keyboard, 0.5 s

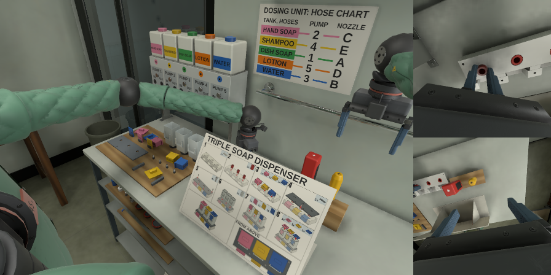R 405 319 512, 0 100 0, 73 0 -68, 110. L 169 618 835, 0 100 0, 29 0 -96, 22. Base. Camera 669, 0 52 85, 100 0 0

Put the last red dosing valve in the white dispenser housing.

L> w1 z10
